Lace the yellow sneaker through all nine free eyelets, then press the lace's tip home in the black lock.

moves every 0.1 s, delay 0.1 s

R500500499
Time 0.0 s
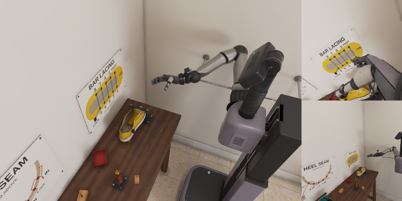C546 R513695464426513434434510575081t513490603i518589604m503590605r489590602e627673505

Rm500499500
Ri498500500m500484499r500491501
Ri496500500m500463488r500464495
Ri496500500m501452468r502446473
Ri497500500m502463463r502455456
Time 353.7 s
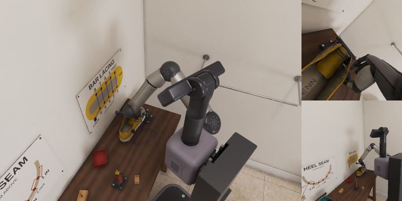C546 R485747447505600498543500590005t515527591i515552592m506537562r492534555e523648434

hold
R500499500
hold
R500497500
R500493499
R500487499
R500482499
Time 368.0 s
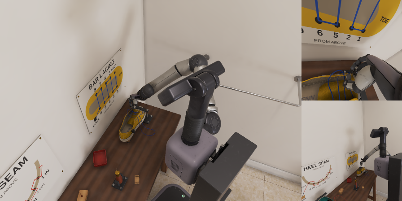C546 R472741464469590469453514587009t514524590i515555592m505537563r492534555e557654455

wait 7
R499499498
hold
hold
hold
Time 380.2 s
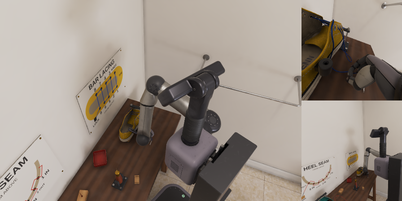C546 R491769431466590526569505572000t514535591i516541591m506538553r492536547e507663427

hold
hold
R500500499500500500500
hold
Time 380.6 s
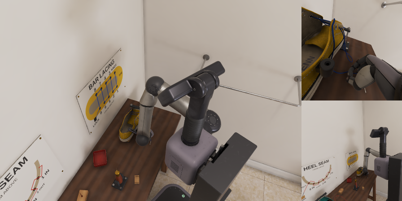C546 R491769432466590527570505572000t514535591i516541591m506538553r492536547e507664427

hold
hold
hold
hold
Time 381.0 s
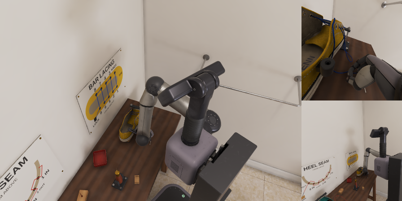C546 R491770432466590527570505572000t514535591i516541591m506538553r492536547e507664427

hold
hold
hold
hold
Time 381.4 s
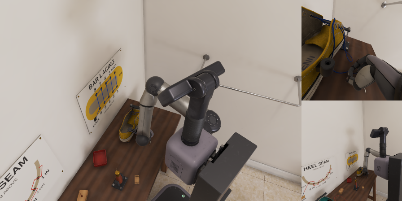C546 R491770432466590527570505572000t514535591i516541591m506538553r492536547e507664427

hold
hold
hold
hold
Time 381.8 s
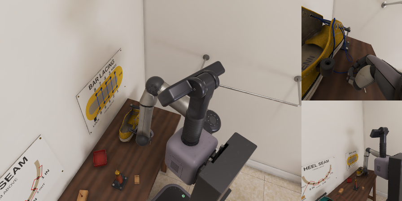C546 R491770432466590527570505572000t514535591i516541591m506538553r492536547e507664427

hold
hold
R502500504500499501500
R505500509501499501500
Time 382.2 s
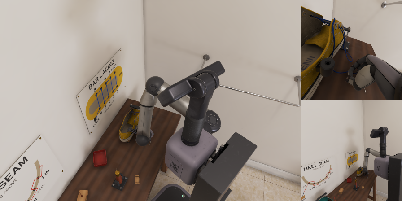C546 R491770432465590527569505572000t514535591i516541591m506538553r492536547e507664427

R506500515502498502500
R507500517502498503500
R507501518502497503500
R507501518502497503500
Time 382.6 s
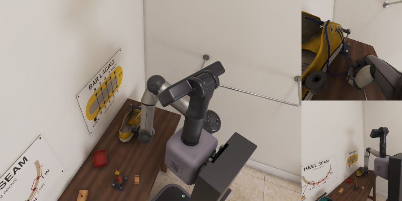C546 R494770438462588528567506574000t514535591i516541591m506538553r492536547e509663429

R506501516
R506500513502499502500
R504500508501499501500
hold
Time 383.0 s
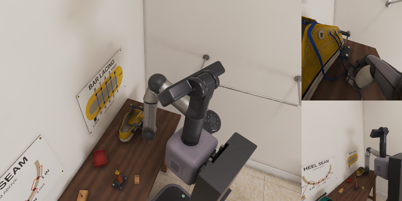C546 R495770443459587529566506575000t514535591i516541591m506538553r492536547e510663431

hold
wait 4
Rt504521484i505482483m500500501r500500501
Rt502508494i502494493m500500502r500499504
Rt500493499i499510499m500500505r500497506
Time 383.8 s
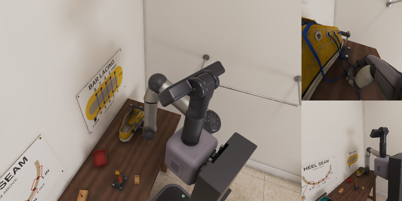C546 R496770443459587529565506576000t514535591i516541591m506538553r492536547e510663431

Rt500486501i498516500m500499505r500498506
Rt500483502i498517501r500499505
Rt500489502i499511501m500500502r500500504
Rt500497499i500503500m500500504r500500502
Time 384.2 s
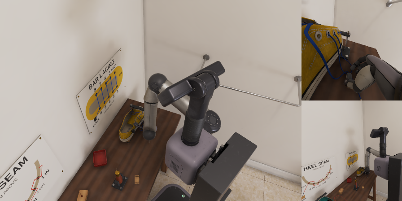C546 R496770443459587529565506576012t514522591i514557591m506537558r492534554e510663431

Rt500501499
Ri500499500
hold
hold
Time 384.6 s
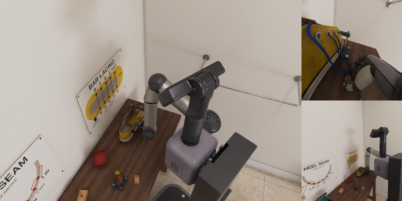C546 R496770443459587529565506576014t514521590i515558591m506537562r492534555e510663431

hold
hold
hold
R501495499
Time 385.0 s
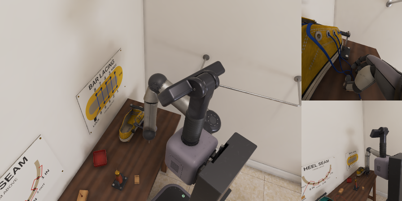C546 R496770443459587529565506576014t514521590i514558591m506537562r492534555e510663431

R502487499
R503480497496499498500
R503477494488496494500
R502480492480491491500
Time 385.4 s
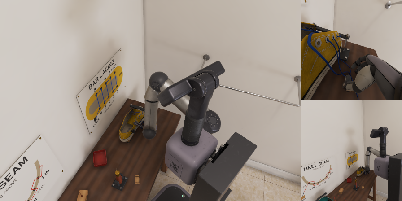C546 R496766442460588526565507576014t514521590i514558591m506537562r492534555e514656432

R500486491473485491500
R499491490471478493500
R498495491473472498500
R499498492477467502500
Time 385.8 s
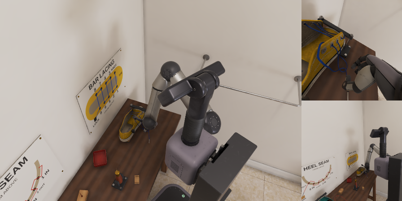C546 R497762438468594491551526582013t514521590i514558591m506537562r492534555e530649440

R500501493482464505500
R502503493487462507500
R503505493491462509500
R503506493495461510500
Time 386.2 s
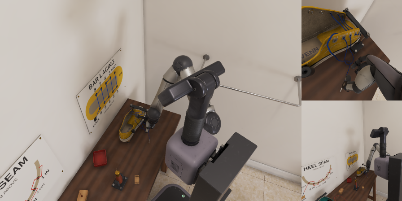C546 R497762435474587458511546588013t514521590i514558591m506537562r492534555e541649447

R503506493499461511500
R503505493504461511500
R503505493508462511500
R502504493512463510500
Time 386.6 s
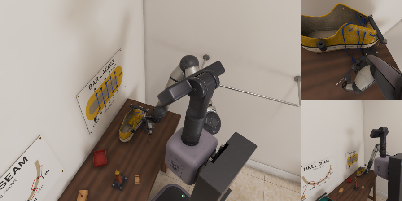C546 R498764432486584448464544582013t514521590i514558591m506537562r492534555e550654454

R501504493515464509500
R501503492518464508500
R500503492520465507500e503509506
R500502493521466506500
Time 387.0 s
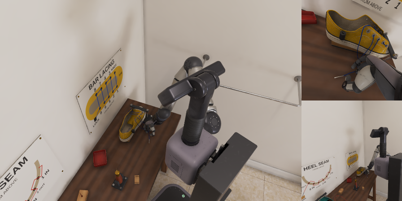C546 R499766431497592461427525564013t514521590i514558591m506537562r492534555e553658456

R500503493522466506500
R499503494521469505500
R499504495519472504500
R499503496516478503500
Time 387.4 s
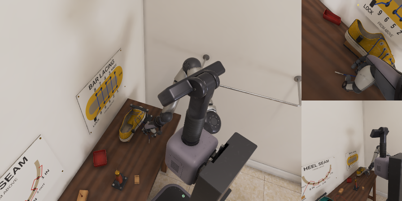C546 R500767429502599486406506534013t514521590i514558591m506537562r492534555e550660457

R499502497511485503500
R500501498507491502500
R500500498
hold
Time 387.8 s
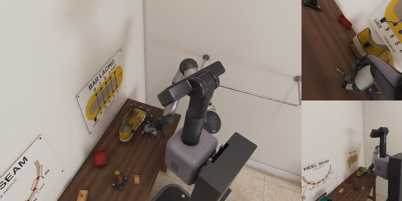C546 R500768429500600499401500517013t514521590i514558591m506537562r492534555e547660456

hold
hold
hold
hold
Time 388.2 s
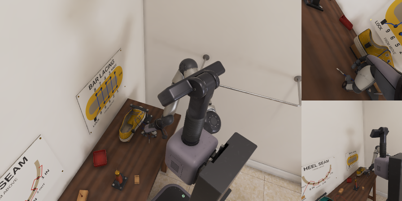C546 R499768429500600500401500516013t514521590i514558591m506537562r492534555e547660456

R499505498t500504500i500496500
R499510498t500501500i500499500
R499514497t501505498i501495498m500500499r500500499
R499515497500499500500t500501500i500499500m499500500r500500501
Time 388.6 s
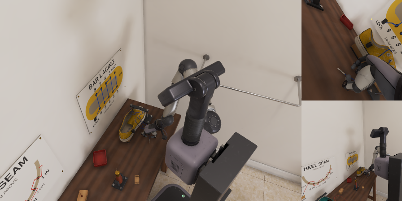C546 R499770429500600500401500517011t514523590i514556591m506537562r492534555e546663457

R499513497t501504498i501494498m500500499r500500499
R499510498t500500501i500500501m500500501r500500501
Rt500503499i500497499m500499500r500500499
R500502499t500499501i500502501m500500501r500500501
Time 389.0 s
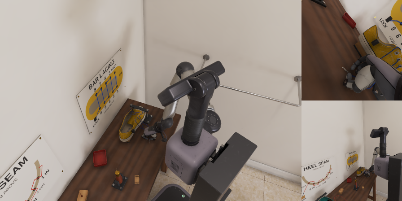C546 R499775428500600500401500516006t515526590i515552590m505537562r492534555e544667458

Ri500501501
Rt500502501i500498501
Rt500504501i500496501
hold
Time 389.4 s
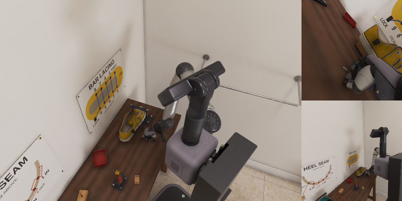C546 R499775428500600500401500516005t515527590i515552591m505537562r492534556e544667458

Rt500504500i500496501
Ri501496501
Rt500503500i501496501
Rt500503500i501495500
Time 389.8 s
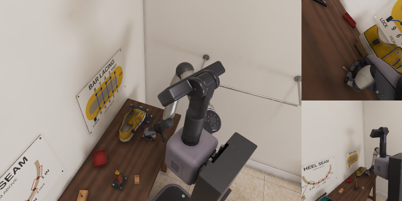C546 R499775428500600500401500516000t515531590i516547592m505537562r492534556e544667458

Rt500503500i500496500
Rt500504500
Rt500502499i500498499r500500499
Rt501507495i501493495m500500498r500500498
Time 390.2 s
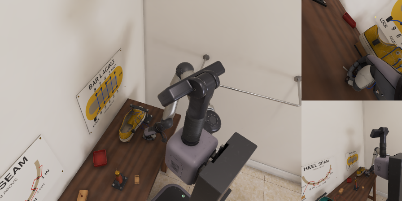C546 R499775428500600500401500516000t514533591i516544592m505537562r492534556e544667458

Rt502512491i503488491m500500497r500500497
Rt502513491i503487491
Rt502514491m500500497r500500498
Rm500500497r500500498
Rr500500498
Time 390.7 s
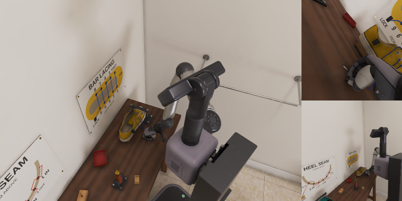C546 R499775428500600500401500516000t515533590i516544591m506537559r492534553e544667458

Rm500500497r500500498
hold
Rm500500498r500500498
Rm500500498r500500498
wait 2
Rm500501498r500501499
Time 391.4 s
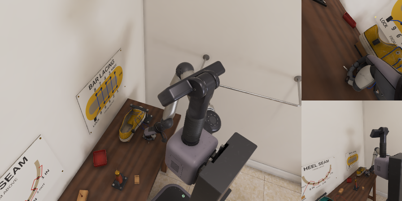C546 R499775428500600500401500516000t515533590i516544591m506538553r492534548e544667458

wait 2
R496494502
R493487505r500501499
R489481508500502499500
R489479508498505499500
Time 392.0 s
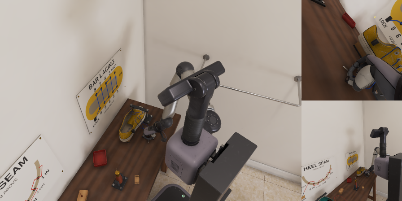C546 R498772429500600500401500516000t515533591i516544591m506538552r492535548e544663457

R492482506493513499500
R497487504487521499500e515492501
R501491503483527498500e518498504
R502493503482531498500
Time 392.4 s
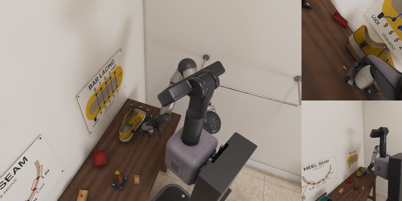C546 R496767431501599489405504532000t515533591i516544592m506538552r492536547e548659456

R503494502481532498500
R503494501481533498500
R503494501481533498500
R502493502482533498500
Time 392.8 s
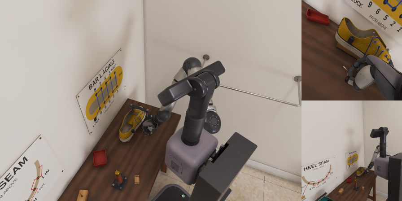C546 R497764432494594468425517564000t515533591i516544592m506538552r492536547e553659457

R500491502483533497500
R498490502484533497500
R497488502485534496500
R496485503487535496500e501488493
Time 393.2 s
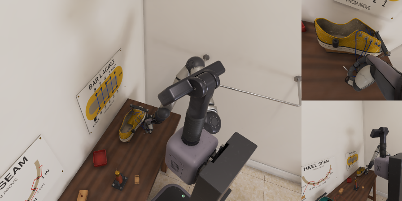C546 R496761432481586453456535583000t515533591i516544592m506538552r492536547e555657456

R496482503490535494500
R496478503493535493500
R496472502499533490500
R496466503505530488500
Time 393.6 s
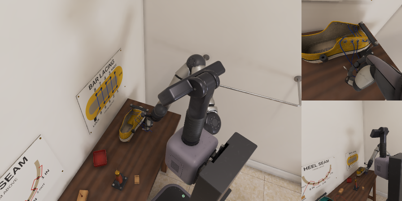C546 R494755434467583455496547588000t515533591i516544592m506538552r492536547e553649450

R490463506512525487500
R483462510518519486500
R474464516520515486500
R467468520520514485500
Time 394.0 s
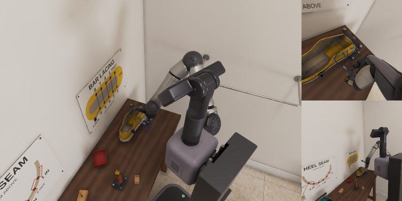C546 R491742438470593478528531591000t515533591i516544592m506538552r492536547e543638437

R465481522516514486500
R467495523512513486500
R473506520508511489500
R480512517506509491500
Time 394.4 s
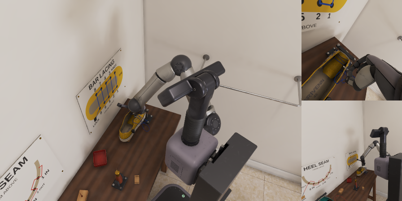C546 R479737446485599500546508588000t515533591i516544592m506538552r492536547e528642431

R488515510504506495500
R495514505
R499509501
R500504500
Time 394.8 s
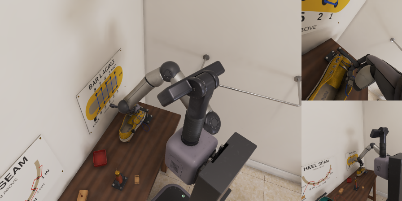C546 R476742450491600504553501585000t515533591i516544592m506538552r492536547e522647431

hold
hold
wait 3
R500500499
R500502499500499501500
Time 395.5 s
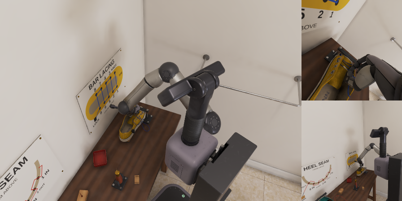C546 R475742450491599505553501585000t515533591i516544592m506538552r492536547e521647431

R500504499
R500506498500498501500
R500506498501498501500
R500506498501498501500
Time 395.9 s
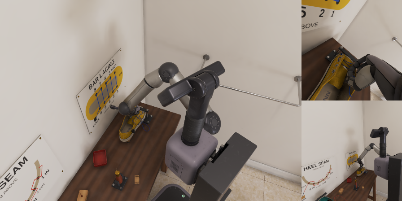C546 R475744450490599505551501586000t515533591i516544592m506538552r492536547e521648431

R500506498501498501500
R499507498501498501500
R499506499
R498504500501499501500
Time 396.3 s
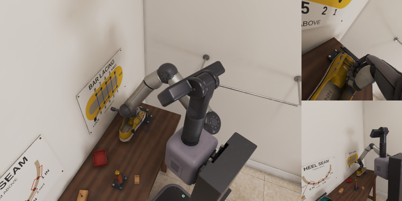C546 R475747450489599506549501587000t515533591i516544592m506538552r492536547e520649431

R497502501500499501500
R496501501
R495500502
R495500503
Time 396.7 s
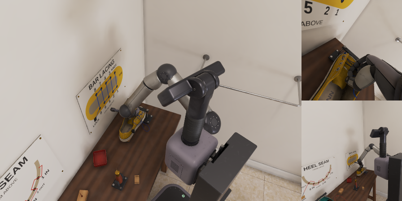C546 R474747451488599505548501588000t515533591i516544592m506538552r492536547e519649431

R494500503
R495500503500500501500
R496500502501500504500
R497500502501500508500
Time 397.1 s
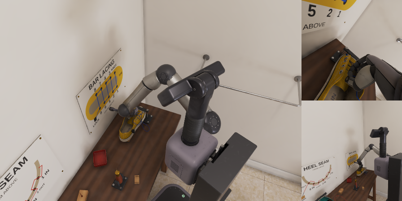C546 R472748452486599505548502588000t515533591i516544592m506538552r492536547e519650432

R498501501500500512500
R498501501500500514500
R499501500500499515500
R498501500500499515500
